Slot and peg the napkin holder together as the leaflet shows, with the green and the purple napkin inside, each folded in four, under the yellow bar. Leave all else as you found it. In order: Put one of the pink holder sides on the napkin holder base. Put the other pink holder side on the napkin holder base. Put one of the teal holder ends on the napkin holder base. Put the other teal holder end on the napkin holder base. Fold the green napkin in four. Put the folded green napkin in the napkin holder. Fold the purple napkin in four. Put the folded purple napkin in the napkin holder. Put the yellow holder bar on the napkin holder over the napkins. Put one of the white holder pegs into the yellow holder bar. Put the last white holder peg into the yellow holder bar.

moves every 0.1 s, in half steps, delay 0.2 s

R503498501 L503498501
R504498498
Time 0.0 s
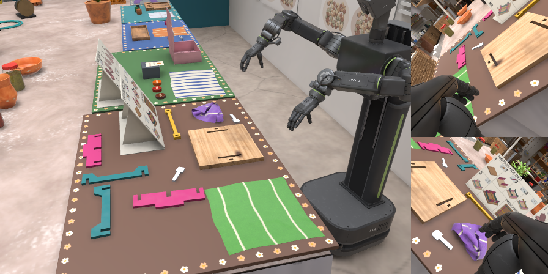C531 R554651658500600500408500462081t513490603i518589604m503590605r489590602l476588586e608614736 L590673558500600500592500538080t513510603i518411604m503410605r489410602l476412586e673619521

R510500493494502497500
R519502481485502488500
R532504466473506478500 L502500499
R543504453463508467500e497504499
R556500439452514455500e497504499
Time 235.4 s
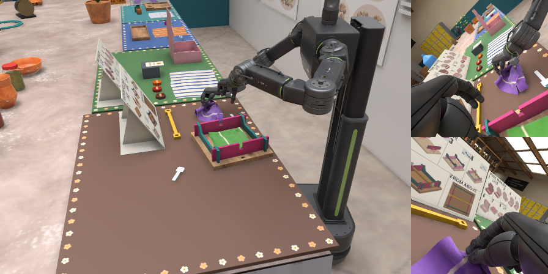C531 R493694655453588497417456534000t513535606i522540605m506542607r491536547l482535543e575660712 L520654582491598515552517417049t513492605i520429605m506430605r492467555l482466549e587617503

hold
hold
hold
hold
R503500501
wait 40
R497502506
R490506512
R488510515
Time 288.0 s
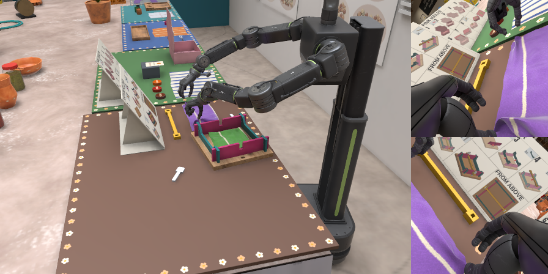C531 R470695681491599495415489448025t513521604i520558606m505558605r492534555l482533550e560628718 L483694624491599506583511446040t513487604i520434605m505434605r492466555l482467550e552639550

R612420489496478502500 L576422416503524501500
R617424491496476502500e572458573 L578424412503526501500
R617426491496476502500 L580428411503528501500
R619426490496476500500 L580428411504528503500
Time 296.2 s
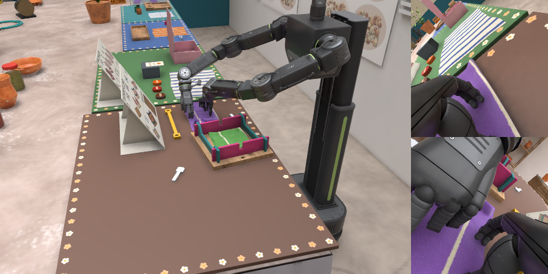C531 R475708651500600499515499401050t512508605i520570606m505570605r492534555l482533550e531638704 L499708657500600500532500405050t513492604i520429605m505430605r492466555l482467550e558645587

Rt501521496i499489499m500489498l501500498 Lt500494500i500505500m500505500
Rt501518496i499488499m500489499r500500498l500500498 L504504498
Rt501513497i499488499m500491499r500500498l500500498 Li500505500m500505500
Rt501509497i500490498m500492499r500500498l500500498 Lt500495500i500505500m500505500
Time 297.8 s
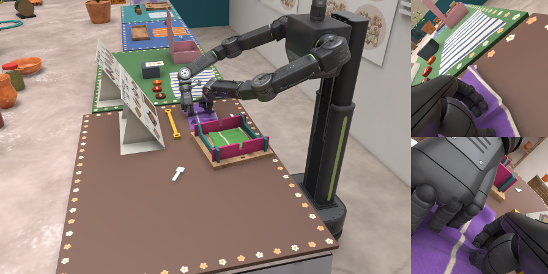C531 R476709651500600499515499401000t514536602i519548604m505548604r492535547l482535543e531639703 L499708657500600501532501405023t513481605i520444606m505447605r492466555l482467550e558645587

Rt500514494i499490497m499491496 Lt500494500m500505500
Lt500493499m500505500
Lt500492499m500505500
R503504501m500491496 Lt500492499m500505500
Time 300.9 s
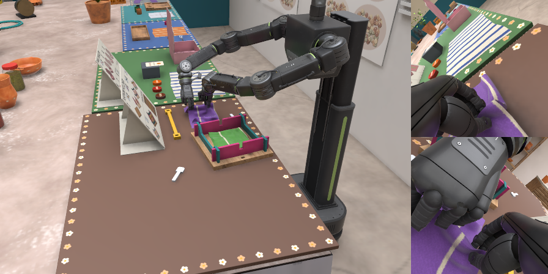C531 R476699651500600500515500401000t515535602i520548605m506547604r491536546l481535542e531633710 L498699656500600500532500405000t514468604i519456604m505460606r491464547l482465543e556641583

hold
R504470498 L504470498
R504440498 L504440498
R504410498e493452522 L504410498
R504396498 L504396498
R505388497 L505388497e485442481
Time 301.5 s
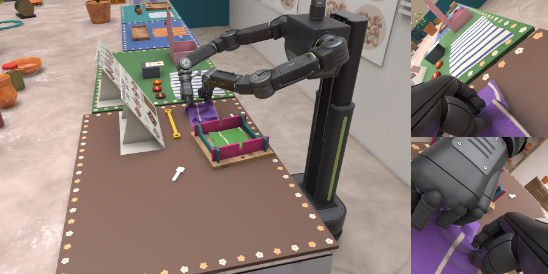C531 R476694651500600500515500401000t515535602i520548605m506547604r491536546l481535542e531631712 L498693656500600500532500405000t514468604i519456604m505460606r491464547l482465543e556639582

R508386494 L507388492e488440477
R517392476500498500500 L517394476500498500500e495444460
R528402454500494500500 L527404457502496499500e504452442
R546426424500492500500 L545426430502492499500
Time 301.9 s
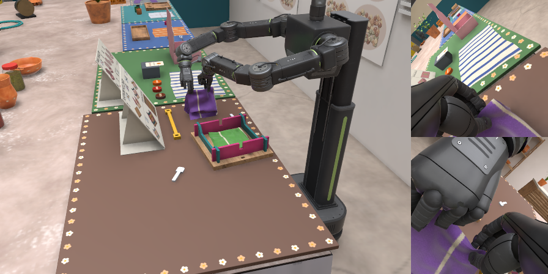C531 R477672650500600500516500401000t515535602i520548605m506547604r491536546l481535542e530619717 L499672655499600500532500405000t514468604i519456604m505460606r491464547l482465543e553627575

R559448402499490498500 L556448408502490499500
R568468388499490498500e484482447 L565468394499490498500
R570478383499488498500 L567478391499490498500
R568488384500490500500 L566488389499490498500e565494394
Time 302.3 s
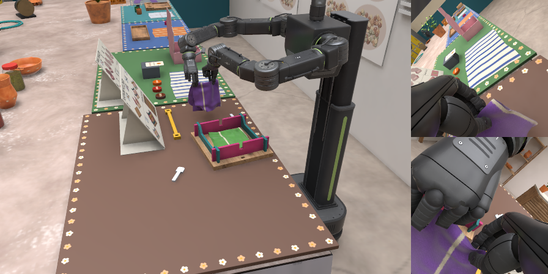C531 R486662635500600500521500402000t515535602i520548605m506547604r491536546l481535542e528614712 L507662641499600500537501407000t514468604i519456604m505460606r491464547l482465543e558622558

R565496387497492499500 L563498391499492498500
R557508396497494499500 L556512399499494498500
R547522408495496498500 L546524411
R539530419 L537532420501498497500
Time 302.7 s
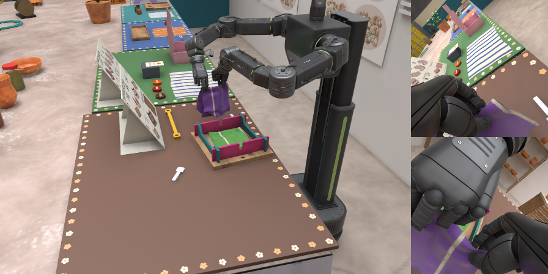C531 R497661615500600500526500403000t515535602i520548605m506547604r491536546l481535542e526613701 L518660622499600500542501409000t514468604i519456604m505460606r491464547l482465543e570622540

R534538426493498499500 L533538424
R532540427493500499500 L531542425
R530542428493500499500e506528438 L531544425
R530540428493500499500e510524441 L530544428
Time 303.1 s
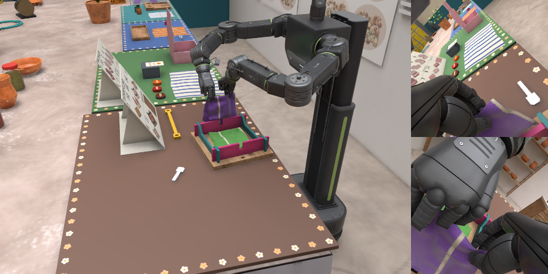C531 R502666602502600497527497404000t515535602i520548605m506547604r491536546l481535542e526616693 L523666610499600501543501410000t514468604i519456604m505460606r491464547l482465543e579624533

R531542430491500500500 L530544428
R528542433491500500500 L529542431
R529540438490500498500 L527540434e551502476
R527538439490500498500 L526540437e549496477
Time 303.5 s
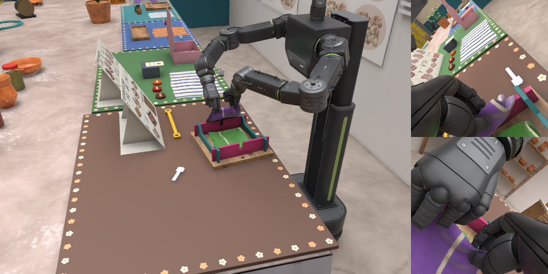C531 R507674589502600493527493404000t515535602i520548605m506547604r491536546l481535542e527621682 L528674597500600501543501410000t514468604i519456604m505460606r491464547l482465543e590627526

R526538441490500498500 L525538440e544498481
R526542441490500498500 L525540440497500499500
R525542444490500498500 L524542442
R522544450490502498500 L522544448
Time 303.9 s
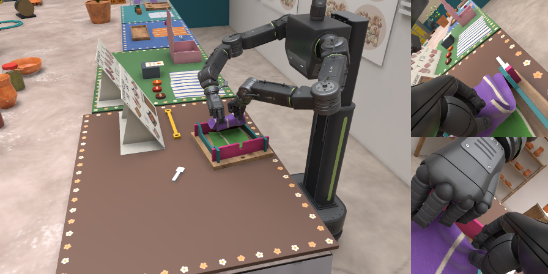C531 R512682576504599487527486405000t515535602i520548605m506547604r491536546l481535542e531629670 L533682584500600501543501410000t514468604i519456604m505460606r491464547l482465543e601627520

R519542459490502498500 L520544456
R516544467 L517544464
R515544472493500499500 L513544468
R512544476493500499500 L513544473
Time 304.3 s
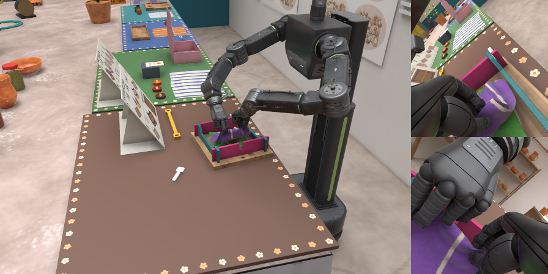C531 R515689569506598482527482405000t515535602i520548605m506547604r491536546l481535542e536634664 L536689576500600500543500410000t514468604i519456604m505460606r491464547l482465543e606628519

R511540478 L510540477m498512493
R509526486496500500500t499509497i498495498m499495498r500500501l500500501 L509526486t500486494i500501499m499505496r500500501l500500501
Rt498496501i499503500m499504500r500499503l501498504 L504512495t499500499i500493501m500493499r500502505l501502505
Rt498487502i500509500m499510501r501497506l501498506 Lt498510501i501488502m500484500l500501505
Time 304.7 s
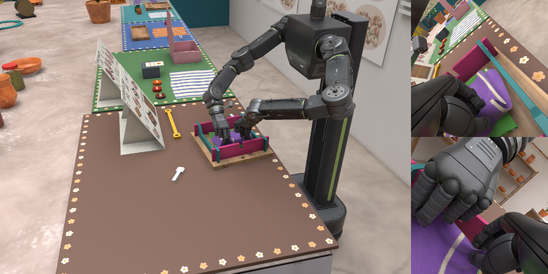C531 R517697563507598479527478406000t515535602i520548605m506547604r491536547l481535543e543640655 L538697570500600500543500410000t514467604i519455604m506459606r491464547l482465543e609630519

R502498504t498485502i501510500m500511501r500498507l500499504 Lt498513501i501488502m500484500r500502506l501502505
Lt499512501m500488500l500501503
Rt500495500i500503500m500503500l500500501 Lt500505500i500497500m500496500
Rt500499500r500500501l500500501 Lr500500502l500500501
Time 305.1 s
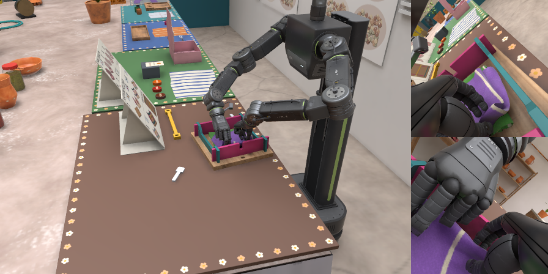C531 R517697563507597478527477406021t513524604i520557605m505557605r492533553l482534548e543640654 L538697570500600500543500410019t513476604i520444606m505444605r492466553l482467548e609630519

R503492505i500499500r500500501 L501494502
R503470505l501500501 L501476502
R503442505 L502452504
R502414504e466456526 L504426503
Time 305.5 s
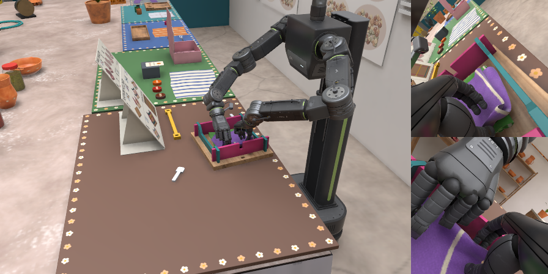C531 R517696563506597478527477406025t513521604i520558605m505558605r491533555l482534549e542640655 L538696570500600500543500410024t513479604i520442605m505442605r492467556l482467550e609630519

R502398508t500497500i500503500m500503500e461442529 L504410503
R501394524500504500500t500491500i500509500m500509500l500499501 L499402503501498502500
R500402547500508500500t500487500i500513500m500512500 L495402503504494503500t500503500i500498500m500497500
R494424580502514499500t500490500 L487406505506484503500t500508500i500492500m500492500
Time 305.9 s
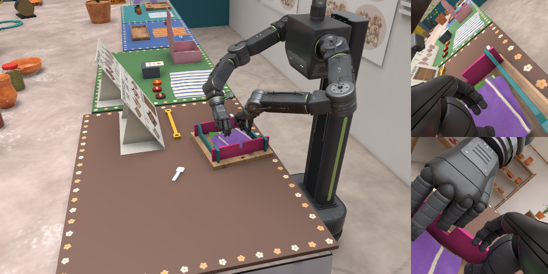C531 R517680564506597478526478406031t513518604i520561605m505561605r491533555l482533549e535631662 L538682570499600500544500410024t513479604i520442605m505442605r492467556l482467550e612625517

R491446608502518499500e455448627 L481412507510476506500t500513500i500488500m500488500
R489464627501522497500e465450637 L477422508511468508500t500510500m500490500e511478494
R489472634501524497500 L473430509514466509500e509478495
R490476636501524497500 L472438508514464509500
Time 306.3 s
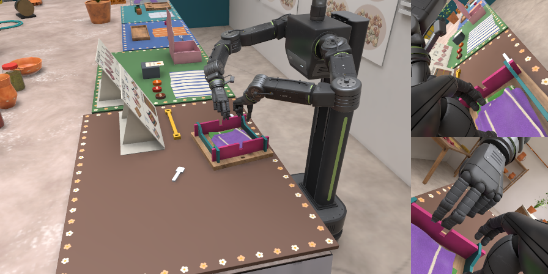C531 R515670577503598479518478404049t512509604i520571605m505570605r491533555l482533550e529623676 L535668571497600504552505415042t513488605i520433605m505433605r492467556l482467550e613621516

R489476634504522498500 L474444507514466509500
R489476634504522498500 L479454507511470508500
R489476634504524498500e523464623 L485466506508478507500e498496501
R489476634502524499500e534466622 L491480505e502500499
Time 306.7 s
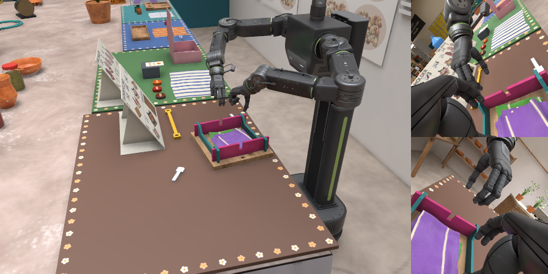C531 R513665603500598479502479402050t512508604i520571605m505571605r491533555l482533550e527613706 L530657572489599510570515430049t513492604i520430605m505429605r492467556l482467550e615618516

R489476634504524498500e542472620 L497490504502494504500e500500500
R489478634504522498500e550478614
R489478634504524498500 L501498502
R489478634504524500500
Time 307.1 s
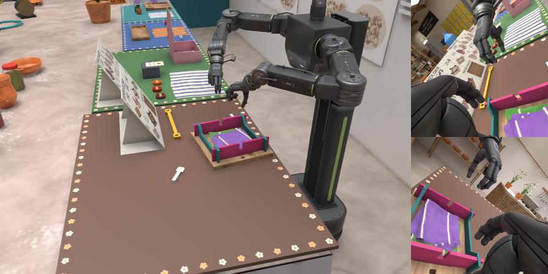C531 R510661626498598480488480403050t512508604i520571605m505571605r491533555l482533550e534607728 L528654573487598512573518435049t513492604i520430605m505429605r492467556l482467550e615617516

R488476633504524500500
R488478633504524498500
R488478628504522498500
R489482609502518499500
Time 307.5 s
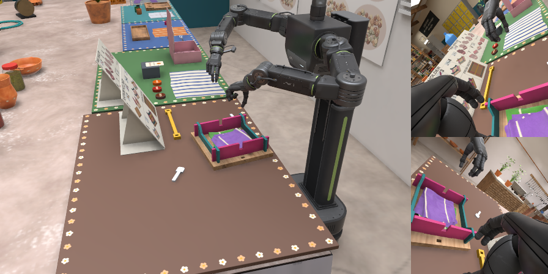C531 R508657649495598482474481405050t512508604i520571605m505571605r491533555l482533550e546607746 L528654573486598512573518435049t513492604i520430605m505429605r492467556l482467550e615617516

R491486583502514499500
R495492550
R497496524503504501500
hold
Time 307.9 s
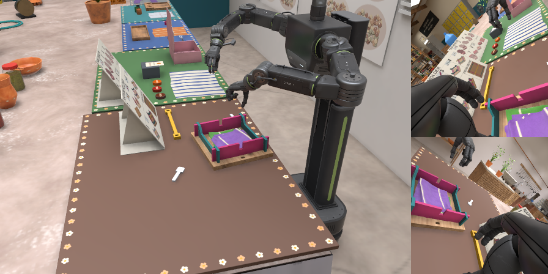C531 R507654665494598483465482408050t512508604i520571605m505571605r491533555l482533550e557608756 L528654573486598512573518435049t513492604i520430605m505429605r492467556l482467550e615617516

hold
hold
hold
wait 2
R500500500 L503500501
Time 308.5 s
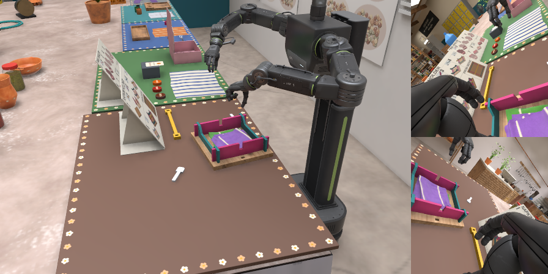C531 R506654666493598484464483408050t512508604i520571605m505571605r491533555l482533550e558608756 L528654573486598512573518435049t513492604i520430605m505429605r492467556l482467550e615617516

hold
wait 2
R485510488501510497500t500504500i500497500m500497500
R463524472503520496500t500507500i500494500m500495500e461488468
R438538455504532495500t500506500m500495500 L501500502e494496501
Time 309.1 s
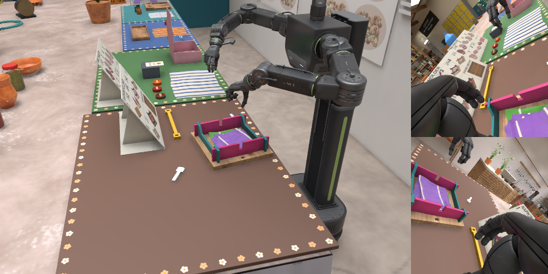C531 R506654666494598484464483408050t512508604i520571605m505570605r491533555l482533550e557608756 L528654573486598512573518435049t513492604i520430605m505429605r492467556l482467550e615617516

R424548445506540495500t500501500i500499500m500499500 Le494494501
R416552438506546495500t500506499i499497500m500497499l500500499
R415556436506548495500t500501500i500498500m500498500l501500500
R415558436505548497500t500506499i500496500m500496499
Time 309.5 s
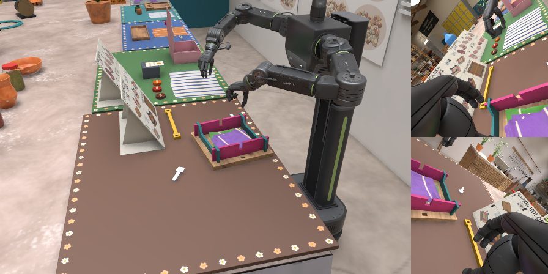C531 R495661658495599488447487416040t513514604i520566605m505566605r491533555l482533550e545606744 L528654573486598512573518435049t513492604i520430605m505429605r492467556l482467550e615617515

R415560436505546497500t500499500i500499500m500499500
R412562435505546497500
R412566435507548496500
R412572435507548496500i500501500
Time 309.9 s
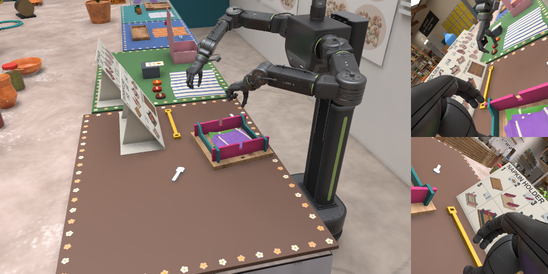C531 R482671649496600492427492432033t513518604i520563605m505563605r491533555l482533550e536608732 L528654573486598512573518435049t513492604i520430605m505429605r492467556l482467550e615617515

R415576436505548497500
R419580440505544497500 L503498501
R428582447505540497500
R446576461504530500500
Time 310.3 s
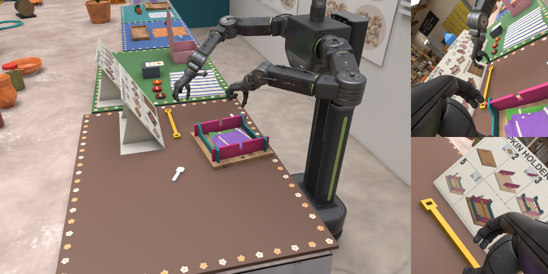C531 R464685636499600497410498457035t512516604i520564605m505563605r491533555l482533550e527619704 L528654573486598512573518435049t513492604i520430605m505429605r492467556l482467550e615617515

R464570474503522501500
R482562487
R494554497
R501536502
